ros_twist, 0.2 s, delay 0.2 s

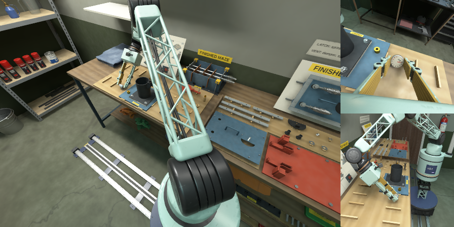R 802 -385 43, -2 71 -71, 99 13 11, 48. Base. Camera 24 144 678, 37 -56 -74, -83 -55 0

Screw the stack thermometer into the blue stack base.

twist: {linear: {x: -0.024, y: 0.010, z: 0.097}, angular: {x: -0.05, y: 0.01, z: 0.00}}
gripper: {position: 0.043}
cmd_vel: {linear: {x: 0.000, y: 0.000}, angular: {z: 0.00}}
